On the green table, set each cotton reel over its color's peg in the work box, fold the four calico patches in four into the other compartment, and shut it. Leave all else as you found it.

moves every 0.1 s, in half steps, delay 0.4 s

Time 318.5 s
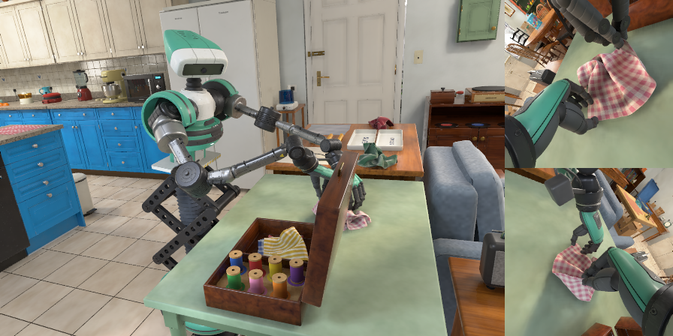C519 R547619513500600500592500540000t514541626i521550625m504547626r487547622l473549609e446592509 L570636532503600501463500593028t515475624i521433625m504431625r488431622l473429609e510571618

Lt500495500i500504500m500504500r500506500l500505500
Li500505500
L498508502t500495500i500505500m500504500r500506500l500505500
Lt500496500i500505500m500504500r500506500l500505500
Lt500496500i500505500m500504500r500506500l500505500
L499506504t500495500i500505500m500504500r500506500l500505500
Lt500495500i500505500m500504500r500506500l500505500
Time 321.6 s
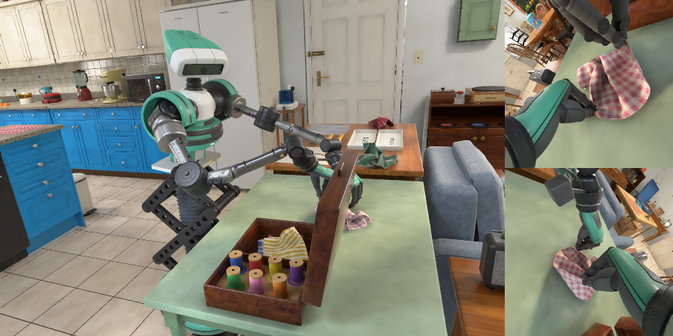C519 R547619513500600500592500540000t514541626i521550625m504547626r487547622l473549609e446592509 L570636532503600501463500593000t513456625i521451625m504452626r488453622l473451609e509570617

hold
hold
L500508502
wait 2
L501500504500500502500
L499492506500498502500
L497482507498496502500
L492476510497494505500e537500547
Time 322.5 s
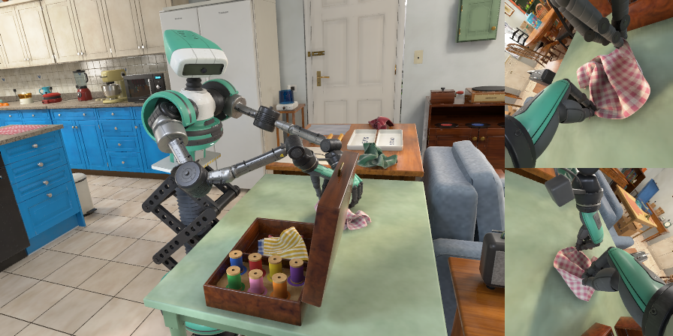C519 R547619513500600500592500540000t514541626i521550625m504547626r487547622l473549609e446592509 L570636532503600501463500593000t513456625i521450625m504452626r488453622l473451609e509570617

L492470512499492504500e533490542
L493472514500492502500e529488541
L492478512500492500500e524492534
L494480511500492500500e518492529
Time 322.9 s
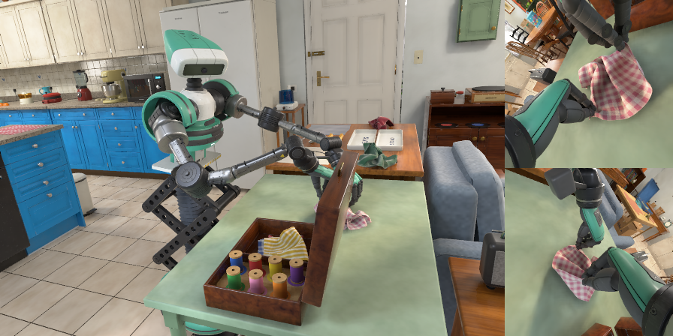C519 R547619513500600500592500540000t514541626i521550625m504547626r487547622l473549609e446592508 L570634533501600501461500592000t513456625i521451625m504451626r488453622l473451609e513572623

L496484509500492502500t502501499i500499500m500498499r500496500l500496500e512494520
L497488507e507492515
L498492502500498500500e504496507
Lt502496499i501500500m500501500
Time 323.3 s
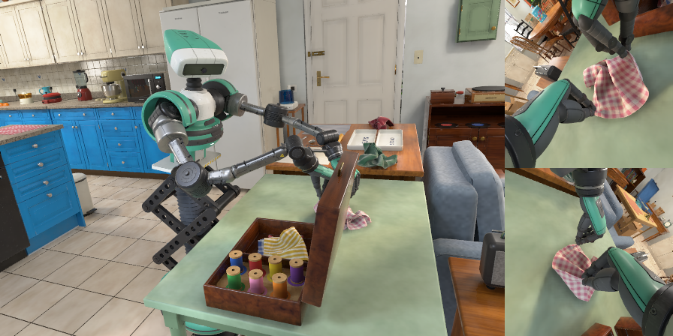C519 R547619513500600500592500540000t514541626i521550625m504547626r487547622l473549609e446592509 L568629536500600500455500589000t513456625i521451625m504451626r488453622l473451609e519570631

Lt503494499i500499500
Lt503495499m500501500
Lt502497499i500498500
hold
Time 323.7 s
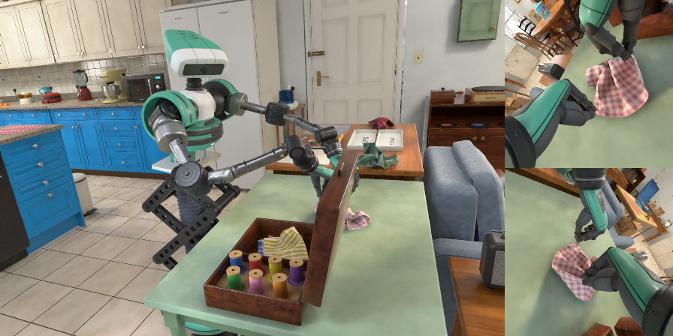C519 R547619513500600500592500540000t514541626i521550625m504547626r487547622l473549609e446592509 L568627537500600500452499588000t512460625i521452625m504449625r488450622l473447609e521569634

hold
hold
Li501497500
hold
Lt502497499
hold
hold
hold
hold
hold
hold
hold
hold
Li501497501
hold
hold
hold
Li500498500
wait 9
Lt501498499
hold
Lt501497499
Lt501496499
hold
hold
hold
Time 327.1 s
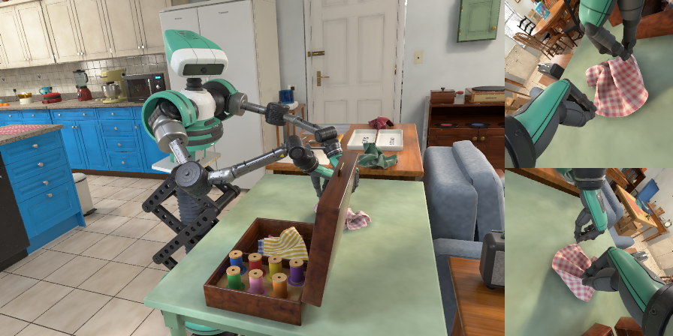C519 R547619513500600500592500540000t514541626i521550625m504547626r487547622l473549609e446592509 L568627537499600500452499588000t512460624i522452625m504450625r488449622l473447609e521569634

hold
hold
hold
Lt501497499
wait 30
L499502496500502500500i501496501
L500502492500506500500t501502500i502492502m500496500r500495500l499495500
L499504488500510498500t501513500i503482502m500487501r499485501l499489501
L499506486500510498500t501521500i502476501m500483500r500481500l500482500
L501510485500510500500t501519500i500480499m500483500r501487499
L501512487500510500500t501511500i499488499m500489500r501490499l501492499
L500514492500508498500t501503500i498496499m500494500l500494500
L501516494
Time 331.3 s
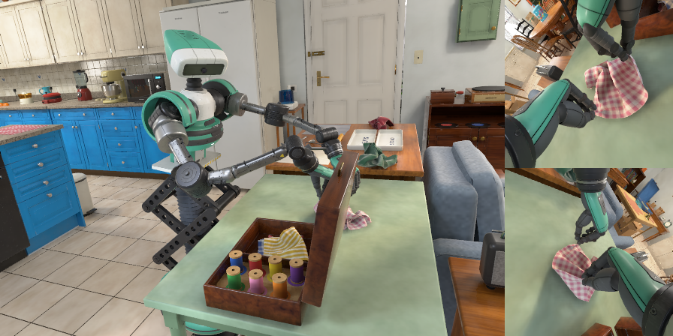C519 R547619513500600500592500540000t514541626i521550625m504547626r487547622l473549609e446592509 L568628535500600500456500590003t513463624i523445627m504445626r487443622l472442610e520569632

L501516494500504500500
L499514496500504500500
L500512498500504500500i499501500
L500508498t501499500
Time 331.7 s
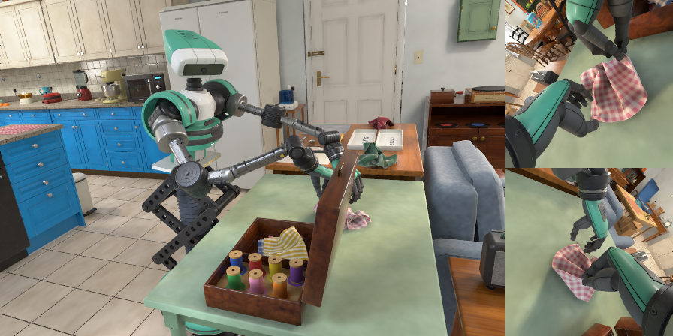C519 R547619513500600500592500540000t514541626i521550625m504547626r487547622l473549609e446592509 L568630533500600501462500593040t514481624i523425626m504428626r488427621l473427609e517570626

hold
hold
hold
L502500500
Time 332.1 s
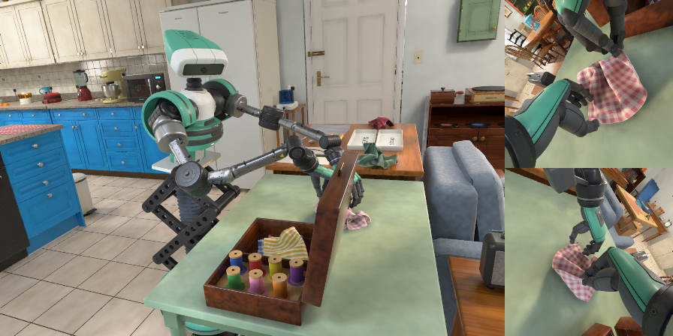C519 R547619513500600500592500540000t514541626i521550625m504547626r487547622l473549609e446592509 L568634532500600500465500594040t514481624i522426625m504427626r488426621l473424610e513571622

L500504500
L500506500
L500506502
L500506500
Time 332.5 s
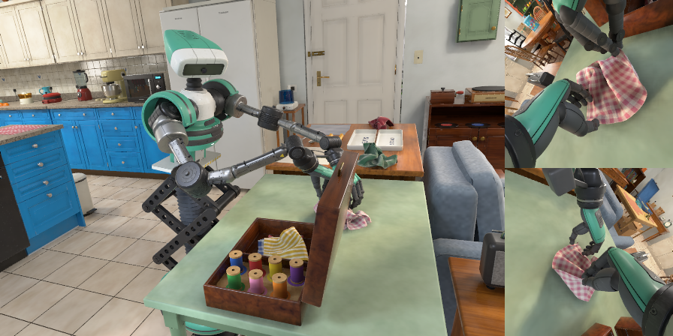C519 R547619513500600500592500540000t514541626i521550625m504547626r487547622l473549609e446592509 L568634532500600500465500594039t515480624i521427625m504427626r488426621l473424610e513571621

L500506500
L498506500
L498506500
L500506502
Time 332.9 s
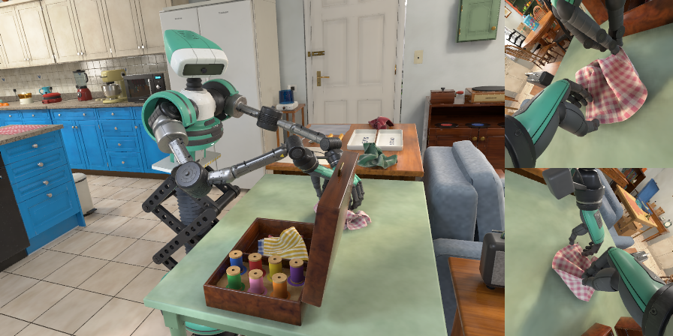C519 R547619513500600500592500540000t514541626i521550625m504547626r487547622l473549609e446592509 L568635532500600500465500594039t515480624i521427625m504427626r488426621l473424610e512571620

L500506500
L500508500
hold
L498506502
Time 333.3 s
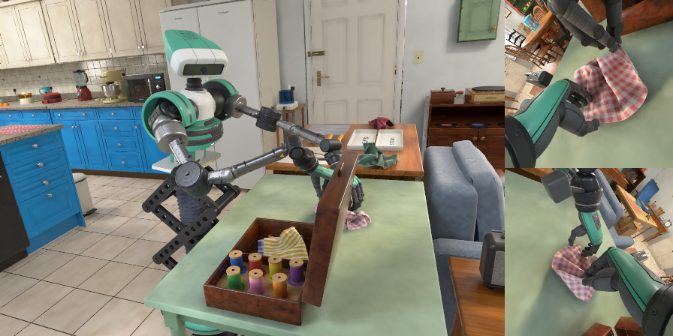C519 R547619513500600500592500540000t514541626i521550625m504547626r487547622l473549609e446592509 L568637531501600500465500594038t515480624i521427625m504427625r488426621l473424610e511571619

Lm500498500
hold
hold
Lt500496500i500504500m500504500r500505500l500503500
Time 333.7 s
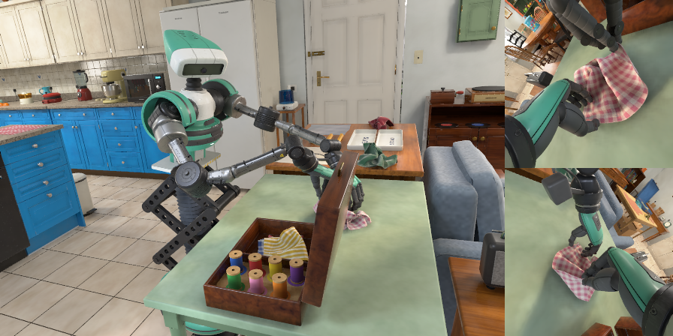C519 R547619513500600500592500540000t514541626i521550625m504547626r487547622l473549609e446592509 L568637531501600500465500594038t515480624i521428625m504428625r488426621l473424610e509570617

hold
Lt500496500i500505500m500504500r500505500l500503500
L498508502t500496500i500505500m500504500r500505500l500504500
Lt500496500m500504500r500505500
Lt500495500i500505500m500504500r500505500l500505499
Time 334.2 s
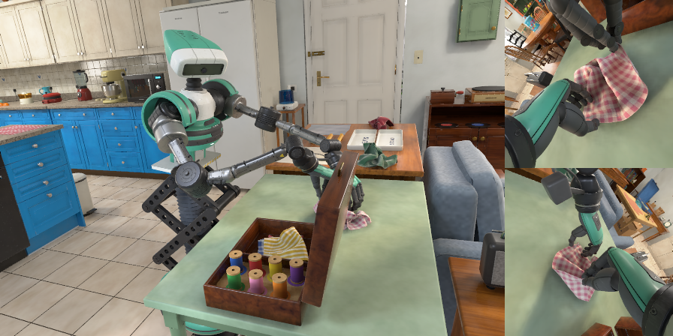C519 R547619513500600500592500540000t514541626i521550625m504547626r487547622l473549609e446592509 L568637531501600500465500594035t515479624i521428625m504429625r488429621l473426610e510571618

L500506502t500495500i500505500m500504500r500505500l500505500
Lt500494500i500505500m500504500r500505500l500505500
Lt500494499i500505500m500504500r500505500l500505500
Lt500493499i500505500m500504500r500505500l500506500
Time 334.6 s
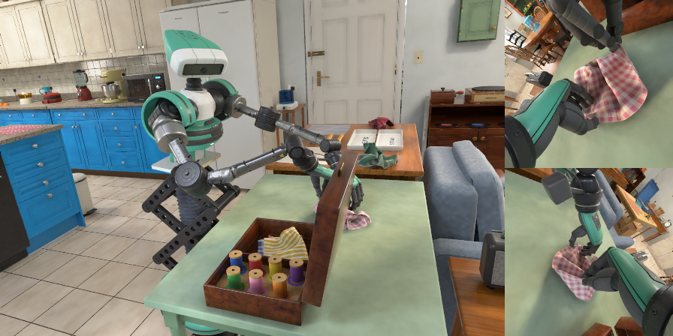C519 R547619513500600500592500540000t514541626i521550625m504547626r487547622l473549609e446592509 L568637531501600500465500594028t515477625i521433625m504434625r488435621l473430610e510571618

Lt500493500i500505500m500504501r500505500l500505500
Li500505500m500504500r500505500l500505500
L498508502t499496500i500505500m500505500r500505500l500506500
Lt499494500i500505500m500505500r500505500l500506500
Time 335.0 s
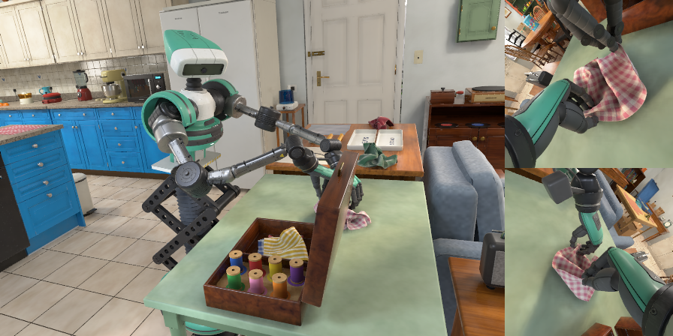C519 R547619513500600500592500540000t514541626i521550625m504547626r487547622l473549609e446592509 L568637532501600500465500594018t515472624i521440625m504439625r488441622l473437609e510571618

Lt500494500i500506500m500505500r500505500l500506500
L500508502t500493499i500506499m500505500r500505500l500506500
Lt500491499i500506499m500505500
Lt500491499m500505500
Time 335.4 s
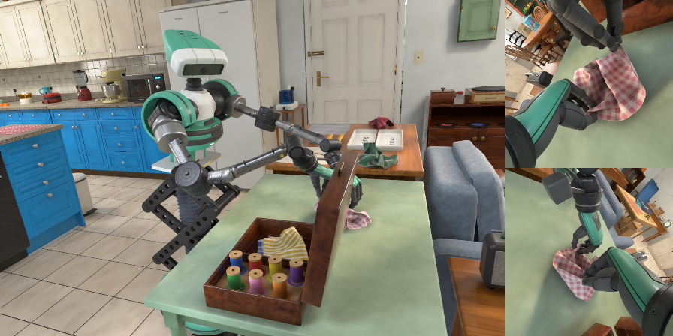C519 R547619513500600500592500540000t514541626i521550625m504547626r487547622l473549609e446592509 L568636531501600500465500594007t515467625i521446626m504444625r488448622l473444610e510571618

L500506500t500491499
Lt500491498
Lt501486496i499506498m501503498
Lt501482494i499509497m501504498
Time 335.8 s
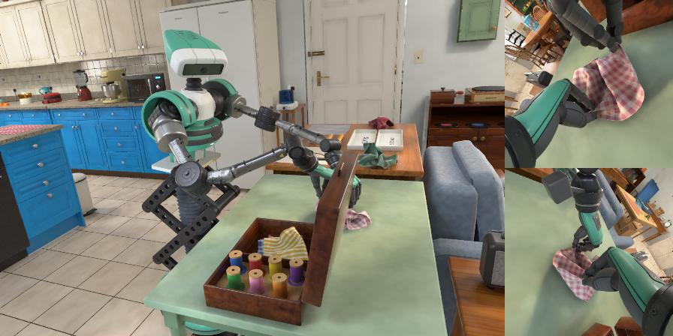C519 R547619513500600500592500540000t514541626i521550625m504547626r487547622l473549609e446592509 L568636532500600500465500594000t515464626i521450625m504450626r488453622l472451610e510570618

hold
Lm500504498
hold
hold
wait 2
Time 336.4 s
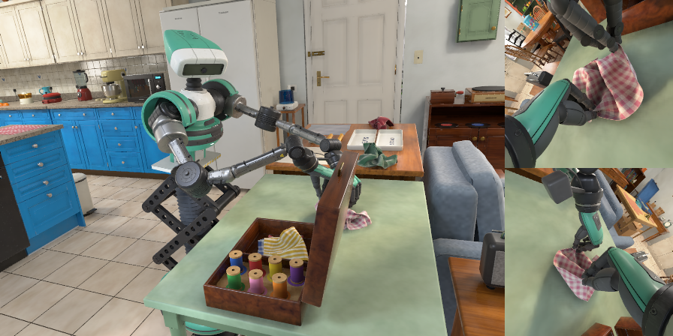C519 R547619513500600500592500540000t514541626i521550625m504547626r487547622l473549609e446592509 L568636532501600500465500594000t515463626i522450626m504452626r488453622l473451610e510571618

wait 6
L500508500
hold
L500506500
hold
hold
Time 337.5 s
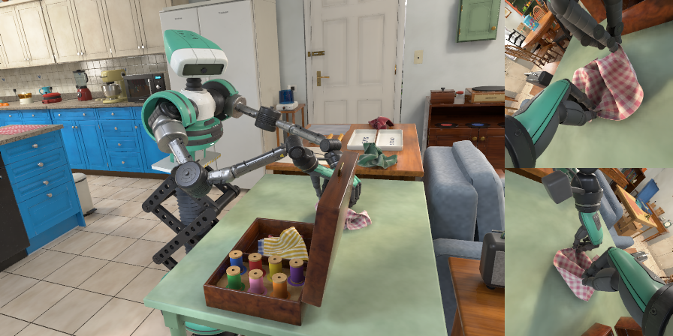C519 R547619513500600500592500540000t514541626i521550625m504547626r487547622l473549609e446592509 L568636532501600500465500594000t515463626i522450626m504452626r488453622l473451610e510571618

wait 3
R497492497500502500500 L501494504500498500500
R494484491500506500500 L500478508498494500500
R494472491500510500500 L499460515498490500500
R494462493500514500500 L494450520498488500500e546482562
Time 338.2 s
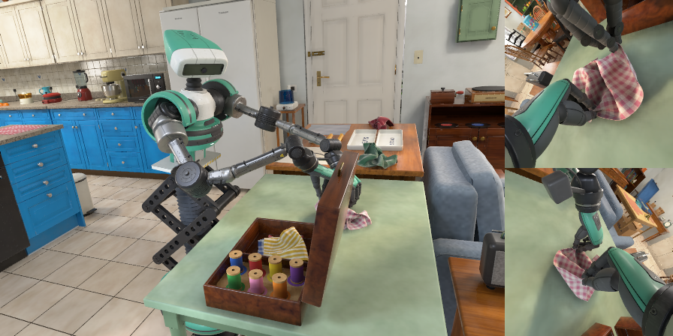C519 R547619513500600500592500540000t514541626i521550625m504547626r487547622l473549609e446592509 L568636532501600501465500594000t515463626i522450626m504452625r488453622l473451610e510571618

R495456497500516500500 L495446526500486500500
R500458502500516500500 L499450533500486502500
R503460505500516500500 L499452535500486502500
R505458505500518500500 L502454536500486500500
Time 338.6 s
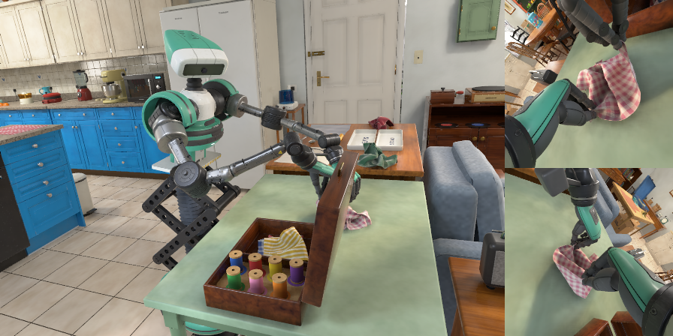C519 R546615511500600500594500535000t514541626i521550625m504547626r487547622l473549609e445592507 L568631533500600500460500592000t515462626i522450626m504452625r488453622l473451610e516571627

R506456507500516500500 L502454536500484500500
R504458509500516500500 L502454536500484502500
R506458511500514500500 L501452535500486502500
R507460513498514500500 L504452536500486500500
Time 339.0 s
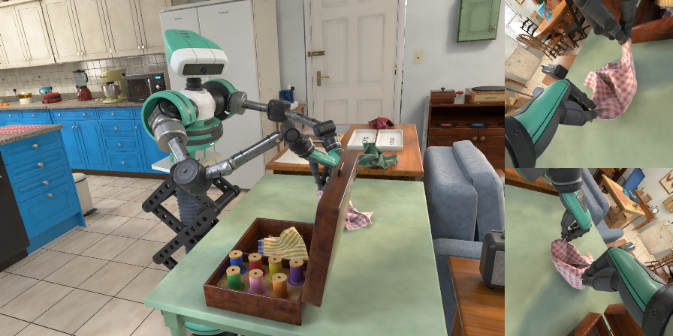C519 R546606511500600500597500524000t514541626i521550625m504547626r487547622l473549609e446589507 L568621540500600500451500587000t515462626i522450626m504452625r488453622l473451610e524566639

R509462514498514500500 L504452536500486500500
R510464518500512500500 L504454536500486500500e511472532
R510464520500510500500 L505452534500488502500
R510464520500510500500 L507454533502488502500
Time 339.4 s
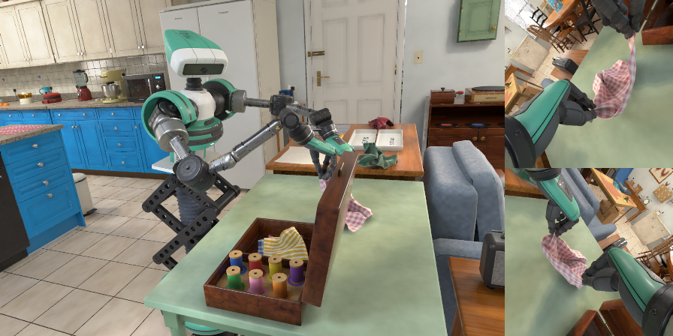C519 R547598513500600500599500513000t514541626i521550625m504547626r487547622l473549609e448587506 L568611548500600499442501581000t515462626i522450626m504452625r488453622l473451610e528562648

R513464522500510500500 L507452533502488500500
R513464522500510500500 L507452531500488500500
R513466522500510500500 L509452533500488500500
R513466522500508500500 L511450532500490500500
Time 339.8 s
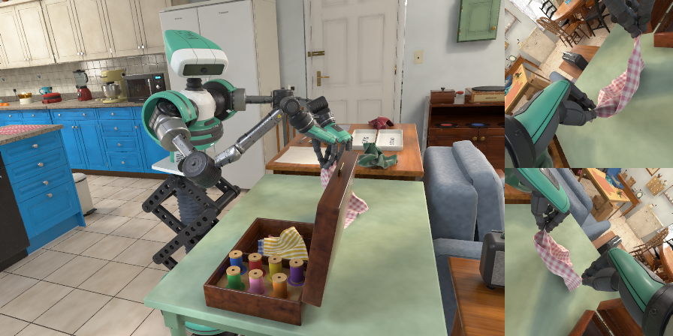C519 R549590517500600500600500504000t514541626i521550625m504547626r487547622l473549609e453584507 L569601555500600499434501575000t515462626i522450626m504452625r488453622l473451610e530557656

R513466522500508500500 L511452532500490500500
R514468526500510500500 L509452533500488502500
R514472528500510500500 L509454535500488502500
R514472530500508500500 L512456536502490500500e498472521
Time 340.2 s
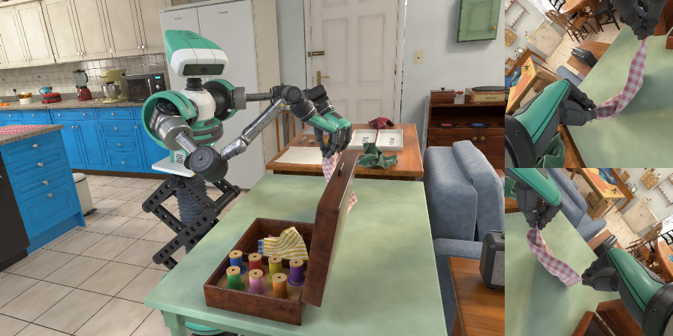C519 R552583522500600500600500497000t514541626i521550625m504547626r487547622l473549609e458581509 L571591562501600499427501569000t515462626i522450626m504452625r488453622l473451610e530553661

R515474532500506500500 L515460540502490500500
R515476532500506500500 L515464544500492500500
R515480534500506500500 L516470546500492500500
R515482534500508500500 L518472547500492500500
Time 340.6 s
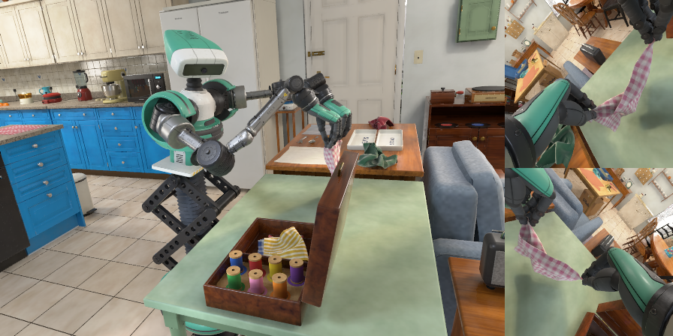C519 R555577527500600500600500490000t514541626i521550625m504547626r487547622l473549609e464577512 L573582569500600499422500562000t515462626i522450626m504452625r488453622l473451610e530549666

R515482534500506498500 L517474543500492500500
R514484528500504498500 L517478539500494500500
R510486520500504500500 L512482530500496500500
R508492517 L507486521
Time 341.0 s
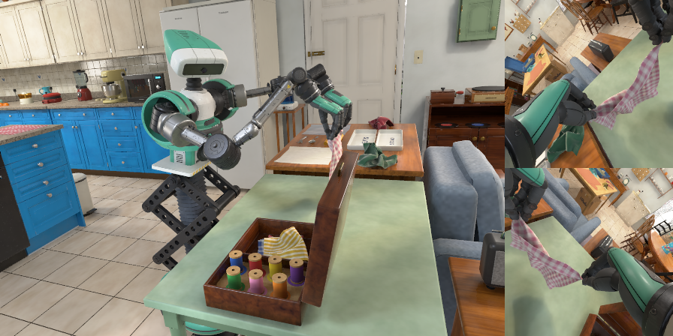C519 R559572534500600500599500486000t514541626i521550625m504547626r487547622l473549609e469574516 L577574578500600500418501557000t515462626i522450626m504452625r488453622l473451610e530545672

R504496509500502500500 L504492511502498500500
L501498504
hold
hold
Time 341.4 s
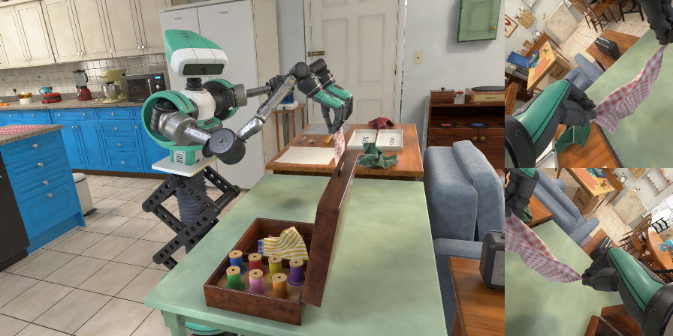C519 R561569539500600500598500482000t514541626i521550625m504547626r487547622l473549609e473571520 L580570586500600499416501554000t515462626i522450626m504452625r488453622l473451610e529544677

hold
hold
hold
hold
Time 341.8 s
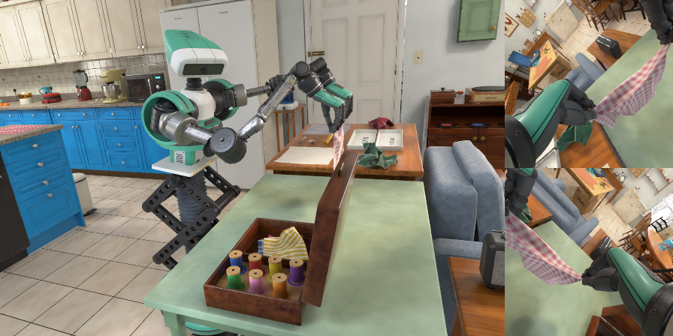C519 R562569540500600500598500482000t514541626i521550625m504547626r487547622l473549609e474570521 L580570587501600500416500554000t515462626i522450626m504452625r488453622l473451610e529544677

hold
hold
hold
hold
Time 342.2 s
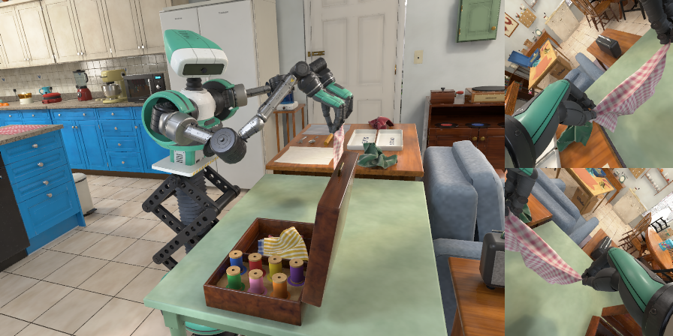C519 R562569540500600500598500482000t514541626i521550625m504547626r487547622l473549609e474571521 L580570587501600500416500554000t515462626i522450626m504452625r488453622l473451610e529544677

hold
hold
hold
hold
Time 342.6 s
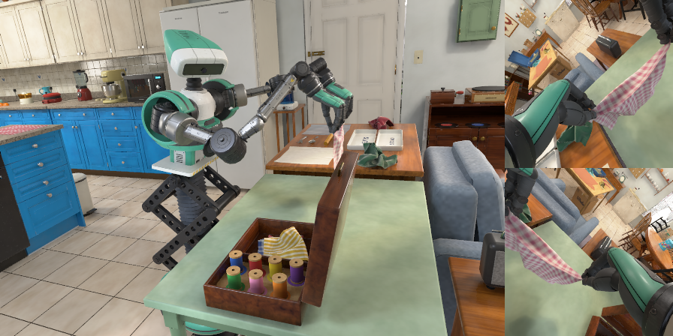C519 R562569540500600500598500482000t514541626i521550625m504547626r487547622l473549609e474571521 L580570587501600500416500554000t515462626i522450626m504452625r488453622l473451610e529544677

hold
hold
hold
hold
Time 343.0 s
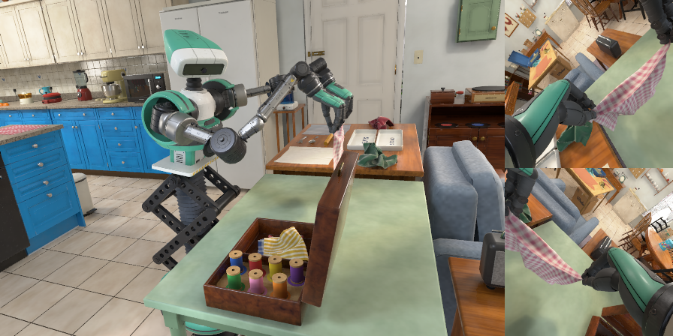C519 R562569540500600500598500482000t514541626i521550625m504547626r487547622l473549609e474571521 L580570587501600500416500554000t515462626i522450626m504452625r488453622l473451610e529544677

hold
hold
hold
hold
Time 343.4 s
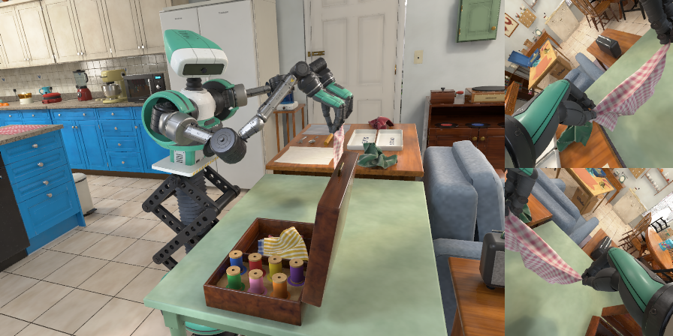C519 R562569540500600500598500482000t514541626i521550625m504547626r487547622l473549609e474571521 L580570587501600500416500554000t515462626i522450626m504452625r488453622l473451610e529544677

R512500499500500498500 L515500501498500498500
R530502498497502497500 L531500502497498497500
R547504498497502495500 L547502502497498495500
R559504500496502493500 L560502502497498495500
R563504499498504492500 L566502502496496493500e502498481
R561506499498504492500 L562504501496496491500e504498479
R546518505496502491500 L547516509498498490500e501506496
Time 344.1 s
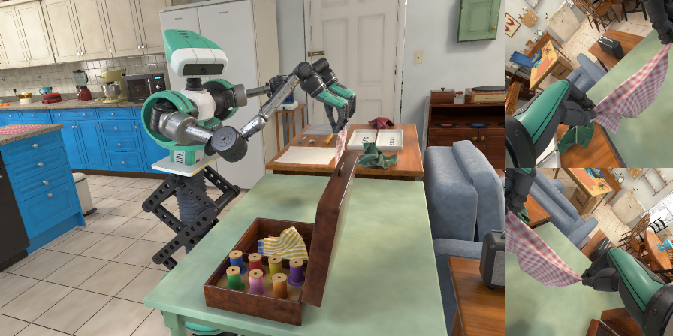C519 R566569540502600499598498481000t514541626i521550625m504547626r487547622l473549609e475570522 L584570587502600499415502553000t515462626i522450626m504452625r488453622l473451610e529544677

R525534511496502491500 L525532513498498492500
R493544514 L495542517
R468546515 L469544517
R457544517 L457542517
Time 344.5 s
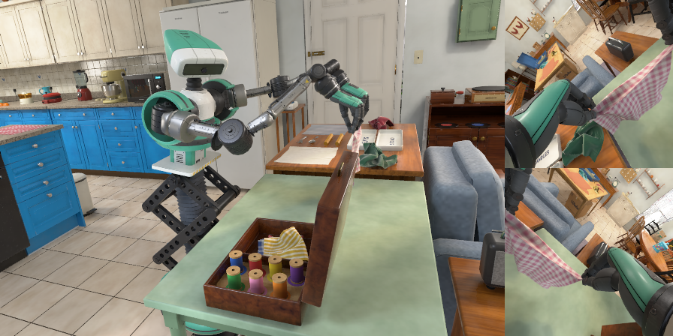C519 R579570539506600498598493479000t514541626i521550625m504547626r487547622l473549609e480565527 L598571587507600497414508551000t515462626i522450626m504452625r488453622l473451610e530544673

R453544518 L453544518
R453544518e466542476 L453544520
R455544518500500500500e464538477 L455544520500500500500
R455544518 L455542518500500498500
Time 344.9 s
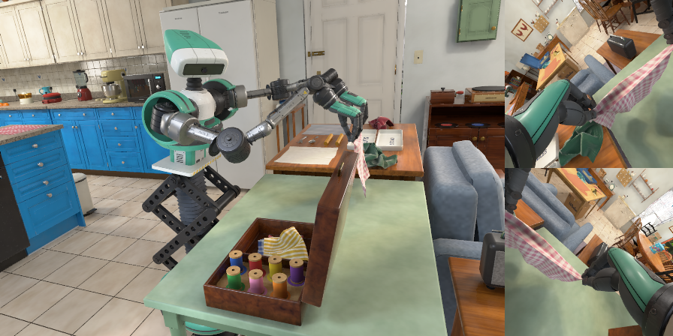C519 R577580542510599496597490479000t514541626i521550625m504547626r487547622l473549609e478572527 L596580591510599496414510550000t515462626i522450626m504452625r488453622l473451610e529548678

R453542518500500500500 L453542518
R451542519500500500500 L451542519e487510535
R453542518500500498500 L451542519
R455542518 L453542518500500500500
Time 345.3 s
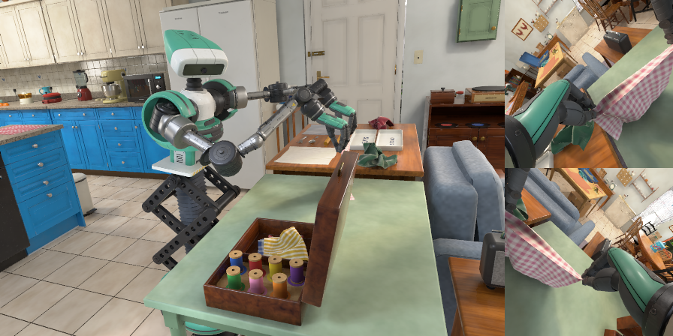C519 R567589546510599496597489479000t514541626i521550625m504547626r487547622l473549609e471582522 L586589595510599496414511550000t515462626i522450626m504452625r488453622l473451610e527553687

R455542518 L453542520
R453542518 L453542520500500500500
R453542518498500500500 L453542518500500498500
R453542518 L453542518
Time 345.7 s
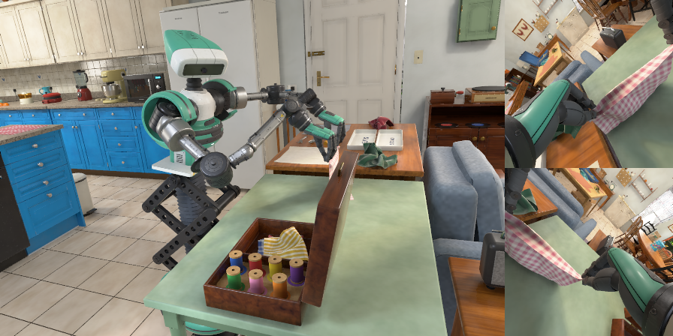C519 R557598550512599496597488479000t514541626i521550625m504547626r487547622l473549609e463590519 L576598598511599496414512550000t515462626i522450626m504452625r488453622l473451610e525555695

R453542520500500498500 L453544518
R453544518 L453544518
R453542518 L451542519e485508524
R451540519 L451538521500500500500e485506524
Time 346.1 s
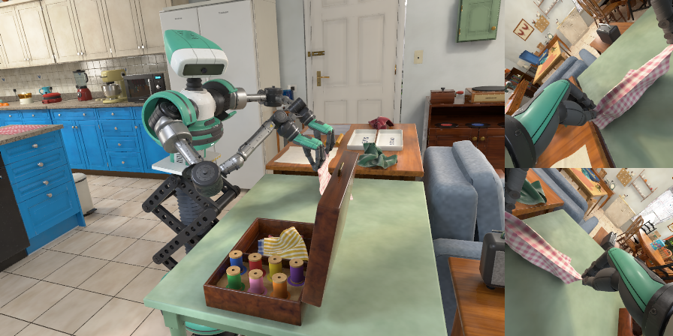C519 R547607554512599495597487479000t514541626i521550625m504547626r487547622l473549609e454596517 L566607602513599495415513550000t515462626i522450626m504452625r488453622l473451610e521559701

R449536521500500500500e461512490 L449536521500500498500e482510522
R447534521498500498500e459510490 L447536521e482512522
R447530521 L445532522500500498500
R445530522500500498500 L443530522
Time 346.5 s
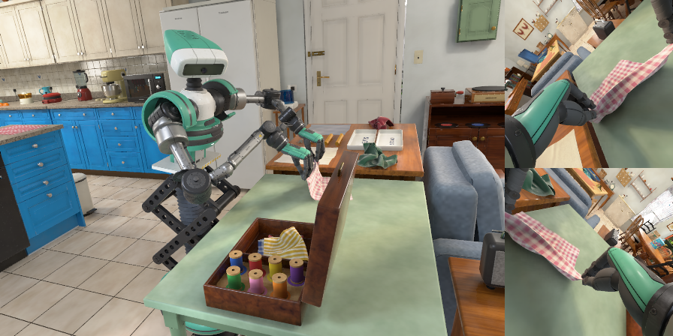C519 R537616558513599495597486479000t514541626i521550625m504547626r487547622l473549609e445601516 L556616606513599495415513550000t515462626i522450626m504452625r488453622l473451610e518562706

R445530522 L443530522500500498500
R445530522500500498500 L445528522
R445530522 L445528522
R449526519 L449526519500500498500
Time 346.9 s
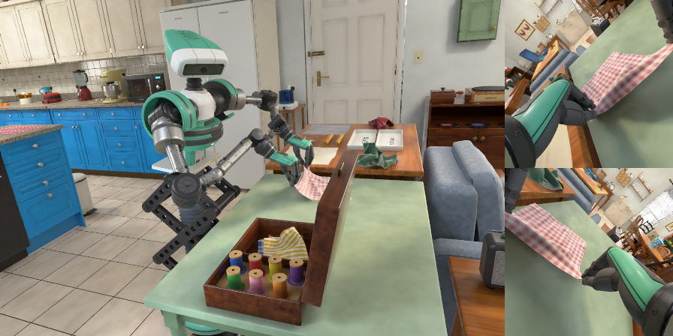C519 R526623562514599494597485479000t514541626i521550625m504547626r487547622l473549609e437603514 L545623611514599494415515550000t515462626i522450626m504452625r488453622l473451610e514564710

R455524518498500500500 L455524518
R464518514 L466520513
R475514509500500498500e485498497 L477516509
R487508505 L489510504
